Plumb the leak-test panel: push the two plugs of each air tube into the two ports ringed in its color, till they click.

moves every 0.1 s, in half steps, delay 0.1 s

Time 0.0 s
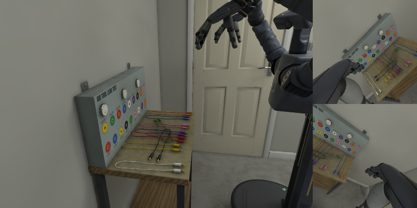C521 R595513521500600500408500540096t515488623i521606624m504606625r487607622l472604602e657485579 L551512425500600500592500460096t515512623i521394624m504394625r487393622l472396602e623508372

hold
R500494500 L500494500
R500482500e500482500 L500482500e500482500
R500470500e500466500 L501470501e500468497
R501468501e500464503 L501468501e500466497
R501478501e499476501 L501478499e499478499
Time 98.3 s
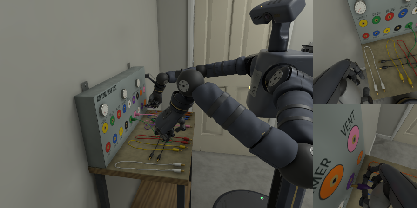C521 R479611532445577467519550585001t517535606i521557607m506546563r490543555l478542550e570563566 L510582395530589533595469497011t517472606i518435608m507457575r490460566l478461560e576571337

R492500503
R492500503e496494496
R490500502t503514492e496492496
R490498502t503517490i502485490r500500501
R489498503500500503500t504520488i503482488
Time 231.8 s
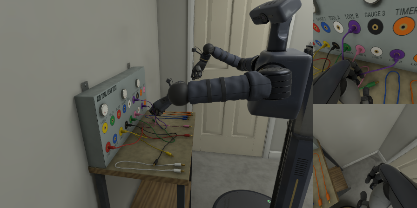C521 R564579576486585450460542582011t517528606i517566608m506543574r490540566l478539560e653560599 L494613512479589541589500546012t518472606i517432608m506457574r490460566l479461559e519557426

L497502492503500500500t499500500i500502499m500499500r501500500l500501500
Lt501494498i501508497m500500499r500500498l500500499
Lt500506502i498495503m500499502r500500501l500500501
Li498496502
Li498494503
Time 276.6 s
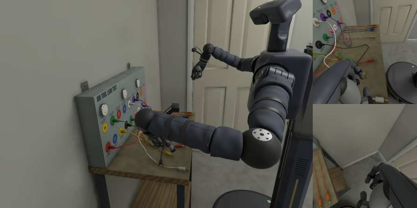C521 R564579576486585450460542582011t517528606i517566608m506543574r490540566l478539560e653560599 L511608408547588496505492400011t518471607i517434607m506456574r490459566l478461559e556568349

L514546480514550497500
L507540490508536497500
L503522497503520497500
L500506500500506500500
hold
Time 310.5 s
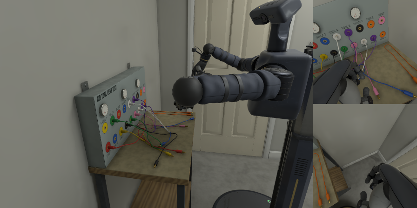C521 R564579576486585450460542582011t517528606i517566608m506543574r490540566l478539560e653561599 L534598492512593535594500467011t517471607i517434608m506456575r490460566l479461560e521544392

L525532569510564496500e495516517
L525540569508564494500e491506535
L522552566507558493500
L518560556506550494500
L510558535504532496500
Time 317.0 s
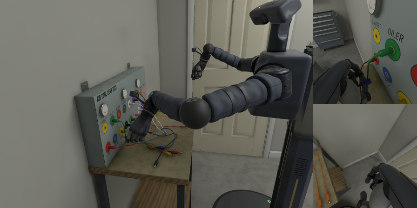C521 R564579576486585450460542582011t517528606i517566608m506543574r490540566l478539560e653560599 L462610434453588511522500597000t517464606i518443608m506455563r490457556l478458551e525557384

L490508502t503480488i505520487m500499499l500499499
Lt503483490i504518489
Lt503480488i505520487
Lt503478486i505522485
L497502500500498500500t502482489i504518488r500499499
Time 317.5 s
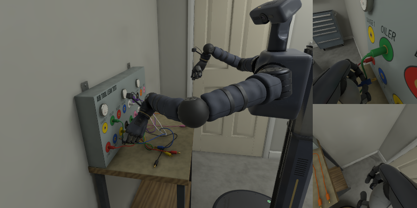C521 R565579576486585450460542582011t517528606i517566608m506543574r490540566l478539560e653560599 L460611434453588511523500597001t518465606i518443608m506454562r490457556l478458550e524557384

L490504502500494497500t502486492i503514492
L486504503499492496500
L486502503
L487502502
L490502502t502484492i503515491m500501501r500501501l501501501
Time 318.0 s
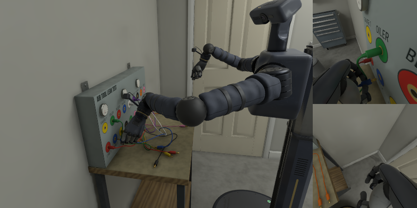C521 R564579576486585450460542582011t517528606i517566608m506543574r490540566l478539560e653560599 L457612435454589508519500598002t517465606i518443608m506454562r490456555l478457550e523558388

Lt502482489i504518488
L497502500t503479487i505520486
Lt503476485i505522484
Lt504474482i506524482
Lt504472479i506526479
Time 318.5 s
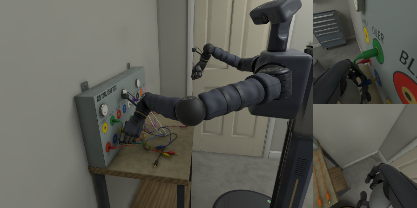C521 R565579576486585450460542582011t517528606i517566608m506543574r490540566l478539560e653560599 L456612435454588508519500598001t517465606i518443608m506455563r490457556l478458551e523558388

L499500499
L496498499500502500500
L493496499t504474481i506525480
L494498500501502499500t504477485i505522484m500499499r500499499l500499499
L494500500t503481489i504519488m500499498r500499498
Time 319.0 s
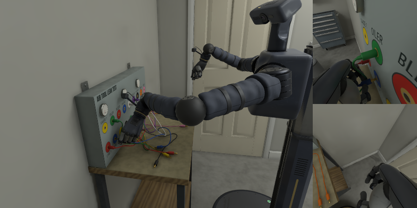C521 R564579576486585450460542582011t517528606i517566608m506543574r490540566l478539560e653560599 L455611435454589509520500598000t517464606i519443608m506455563r490457556l478458551e523557388

L492500500t502485492i503515491
L492500503t502486492i503515492r500500499
L493502502t502484491i503516490m500500501
L492500503499500501500t503481489i504518488r500500501
L492496503499500504500t503479487i504521486l500501501
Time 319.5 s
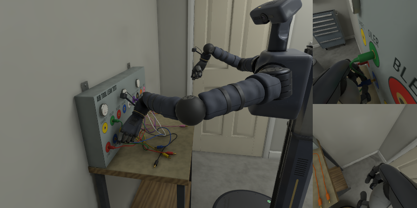C521 R565579576486585450460542582011t517528606i517566608m506543574r490540566l478539560e653560599 L454611435455589509520500598001t517465606i519443608m506454561r490456555l478457550e523558389

L490494504503496511500t504476484i505523483
L489496506505490521500t505474482i506525481
L487496507503486525500t507472479i507527478
L483494512503484525500t507472479l501500500
L479494513503488520500e495500520
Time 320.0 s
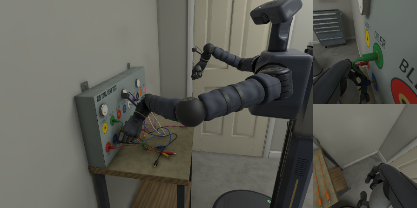C521 R565579576486585450460542582011t517528606i517566608m506543574r490540566l478539560e653560599 L453611435442581506512501599001t514464606i518443608m506454562r490456556l478458551e523560391

L478494512502494507500
L476492513
L476494513501502499500
L475496512501502499500
L473496510
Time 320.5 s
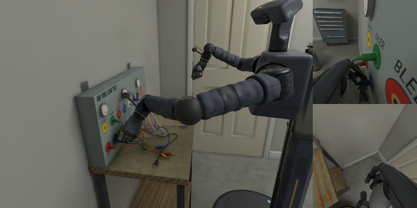C521 R565579576486585450460542582011t517528606i517566608m506543574r490540566l478539560e653560599 L451610436439579504507500600000t511462605i518441609m506454562r490456556l478458551e522559394

L473496510
L475496512
hold
hold
hold
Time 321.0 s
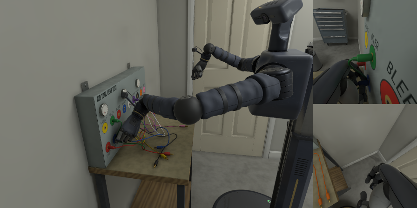C521 R565579576486585450460542582011t517528606i517566608m506543574r490540566l478539560e653560599 L449610436439579504507500600000t510462605i518441608m506454562r490456556l478458551e521560395

L487498507500502500500t510477484i506526480m500501502r500501501l500500501
L493500504t509489495i503515490m500501505r500500503l500500503
L499500501500500500500t507503501i500499498m500503508r500504506l501502507
L501498501t506509502i499493499m500500507r500502505l500502504
L506490500t506510502i499492500m500500506r500501504l500501503
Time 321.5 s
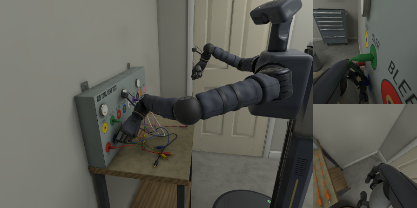C521 R565579576486585450460542582011t517528606i517566608m506543574r490540566l478539560e653560599 L450610436439579504507500600001t514464606i519440608m506457568r490459560l478460555e522559394

L517480497500502497500t503508501i498493500m500500505r500501504l500500502
L538466490499506496500t501503500r500500504
R500498497 L559460488498510493500t499500499i499500500
L586472486498516487500i500502500r500500502l501500501e519476440
L609488486497524480500
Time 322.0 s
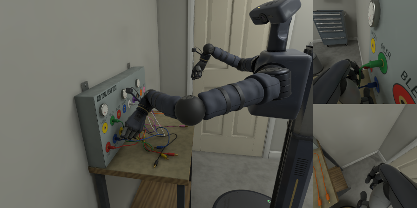C521 R564579576486585450460542582011t517528606i517566608m506543574r490540566l478539560e653560599 L460603435443582507513501599013t518472606i517433608m506457574r490459565l478460558e524555384

R501500501 L620502489495530476500t500499500
L617516491494532475500l500501501
L599538493493528476500e521502464
L576556493493522482500
L545560497496514487500
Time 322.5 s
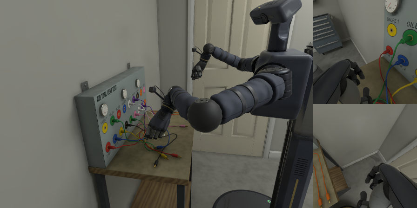C521 R565579576486585450460542582011t517528606i517566608m506543574r490540566l478539560e653560599 L490608432463592515538500593011t517472606i517434608m506457574r490460566l479461559e531555371

L518550498498508493500
L504528499
L500508500
hold
hold
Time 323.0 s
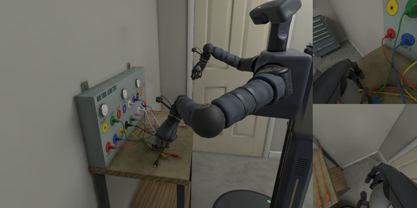C521 R564579576486585450460542582011t517528606i517566608m506543574r490540566l478539560e653560599 L494617432468593515543500590011t517471606i517434608m506457574r490460566l479461559e532558371

L506500511499498499500
L512504522
L516510535499496499500
L519516541499494499500
L514530528e485514536
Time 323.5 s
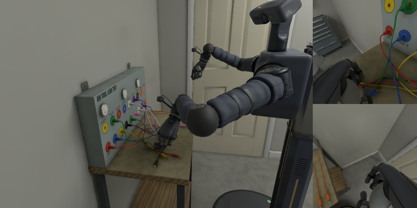C521 R564579576486585450460542582011t517528606i517566608m506543574r490540566l478539560e653560599 L498619439469594513540501592011t517471606i517434608m506457574r490460566l479461559e528561378

L506540511
L501536501501500499500
L501528499
L500518500
L500514500
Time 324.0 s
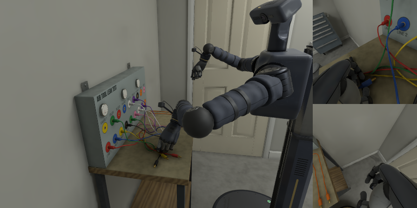C521 R564579576486585450460542582011t517528606i517566608m506543574r490540566l478539560e653560599 L498627440469594513539500592011t517471606i517434608m506457574r490460566l479461559e527564381

hold
hold
Li500500501
L500504500
hold
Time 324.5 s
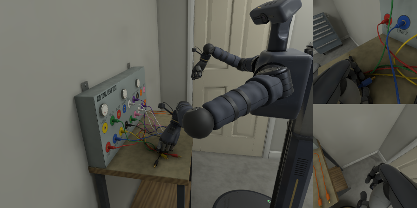C521 R565579576486585450460542582011t517528606i517566608m506543574r490540566l478539560e653560599 L498627440469594513539500592011t517471606i518435607m506457574r490460566l479461559e527564381

Lt500496500i500504501
Lt500495500i500505500
hold
Li501505500
Lt500503500i501505500
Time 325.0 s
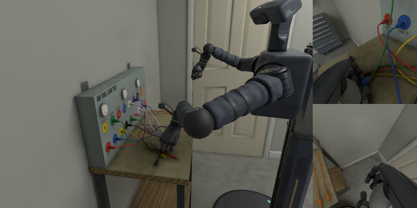C521 R564579576486585450460542582011t517528606i517566608m506543574r490540566l478539560e653560599 L498628440469594513539500592005t517467607i518437608m506457574r490460566l479461559e527565381

Li501505500
Lt501497498i501505497m500500499r500500499
Lt502484493i503514492m500500497r500500497l500499498
Lt503476486i504521485l501500497
L499502501500500500500t503475485i503521485m500500497r500500497l501499497
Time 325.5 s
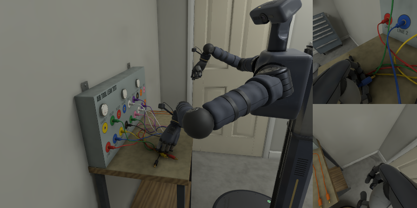C521 R564579576486585450460542582011t517528606i517566608m506543574r490540566l478539560e653560599 L498628440469594513539500592000t518463604i522448604m506456572r490460564l479461558e527565381

L500498500t503478486i501516490m500500497r500500497l501499498
L500482500501500499500t503481489m500500497r500500497l501500498
L499466501506500497500t500504503i499499504m500500504r500500504l500501504
L499472501t500500503i500502503l500501504
L499490501503500500500t500498502i500502502
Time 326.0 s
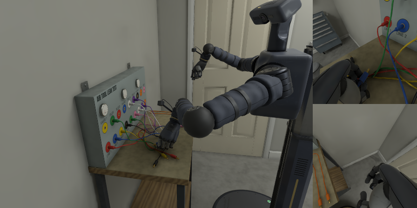C521 R564579576486585450460542582011t517528606i517566608m506543574r490540566l478539560e653560599 L498623440470594515539497592000t517461606i519448607m507457573r490460565l479461559e528563380

Li500504500
L500500500t500494499
L500500500t501494499i501504498
Lt501494499
Lt502491494i502508494m500500499r500500499l500500499
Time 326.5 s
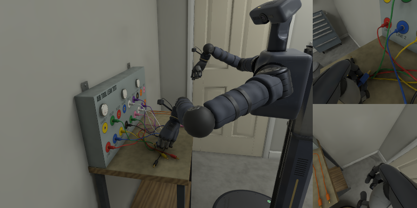C521 R564579576486585450460542582011t517528606i517566608m506543574r490540566l478539560e653560599 L498623441470594516539497592000t517459609i519448609m507457574r490460566l479461560e528563379

Lt504482486i504517486m500500497r500500497l500500498
Lt506474477i506524478l500500497
Li506524478m500500497r500500497l501500497
Lm500500497r500500497
Lm500500497r500500497l501499498
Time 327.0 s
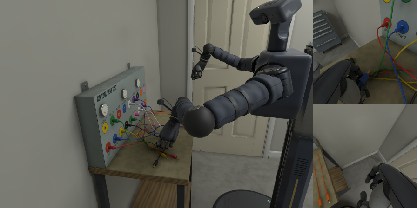C521 R564579576486585450460542582011t517528606i517566608m506543574r490540566l478539560e653560599 L498623441470594516539497592000t517457607i519449608m507456570r491460562l479461556e528563379

Lm500500497r500500497l500500498
Lm500500497r500500497l500500498
Lm500500497l500500498
Lm500500497r499499497l500499498
Lm500500497l500499498
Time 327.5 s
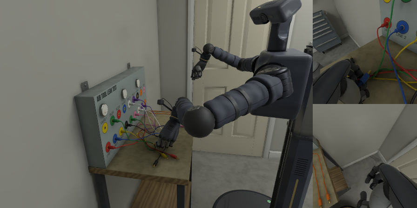C521 R564579576486585450460542582011t517528606i517566608m506543574r490540566l478539560e653560599 L498623441470594516539497592000t517457607i519449608m507456566r490460558l479460553e528563379

hold
Lm500499498r500499499l500499499
Lr500498499
Ll500499499
hold
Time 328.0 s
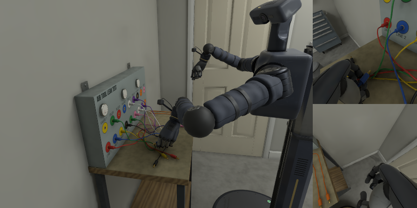C521 R564579576486585450460542582011t517528606i517566608m506543574r490540566l478539560e653560599 L498623441470594516539497592000t517457607i519449608m507455563r490458556l478459551e528563379

Lr500499499
hold
hold
hold
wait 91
L500502511
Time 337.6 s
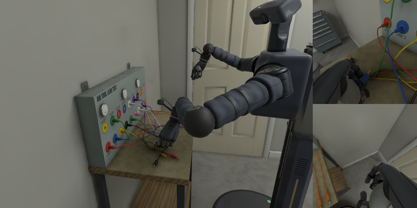C521 R564579576486585450460542582011t517528606i517566608m506543574r490540566l478539560e653560599 L498623441470594516539497592000t517457607i519449608m507455563r490457556l478458551e528563379

L500506523
L499514527499500501500
L497518525496500501500
L497518517496500501500
L499514510
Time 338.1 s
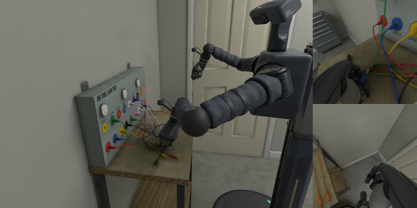C521 R564579576486585450460542582011t517528606i517566608m506543574r490540566l478539560e653560599 L498626446470594514539499592000t517457607i519449608m507455563r490457556l478458551e525566387

L500508503499500501500
L501502501
hold
hold
hold
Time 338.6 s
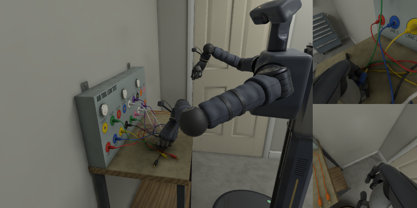C521 R564579576486585450460542582011t517528606i517566608m506543574r490540566l478539560e653560599 L497627447469594513539500592000t517457607i519449608m507455563r490457556l478458551e525567388

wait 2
Lt505477481i505522481r500500501l500500501
Lt503489490i503510490m500501504r500501502l500500503
Lt501506498i499493498m500501506r500502505l501502507
Lt500514501i498486500m499501510r500502508l501502505
Ll500501503
Ll500500502
Lt500506501m500500502r500500502
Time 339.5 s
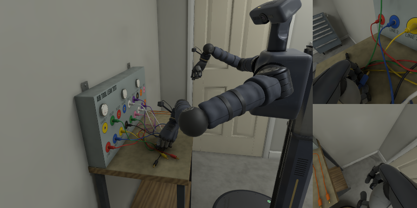C521 R564579576486585450460542582011t517528606i517566608m506543574r490540566l478539560e653560599 L498628447469594513539500592007t517468607i518436608m506457573r490460564l478460557e525567387

Lt500505500r500500502
Ll500500501
hold
Lt500502500
Ll501501501
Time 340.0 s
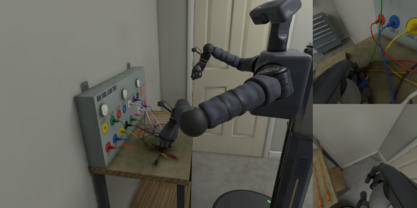C521 R564579576486585450460542582011t517528606i517566608m506543574r490540566l478539560e653560599 L498628447469594513539500592013t518473606i517435608m506457574r490460566l478460559e525567387

Lt500501500
Lt499500500
Lt499499499i500502499
L500500503t500496499i501504498m500500497r500500497l500500498
L503500508
L503500514i500502500m500500497r500500497l501500497
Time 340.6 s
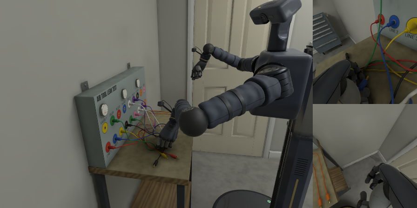C521 R564579576486585450460542582011t517528606i517566608m506543574r490540566l478539560e653560599 L498628448469594513539500592009t517471605i518438606m506457572r490460564l479461558e525567388

L503500514t500499500m500500497r500500497
L503500511500496500500i500501500m500500497r500500497l500499498
L504500504500488497500t500499500i500502499r500499498
L504500499497484494500l500499499
L504500493498486493500i500502500
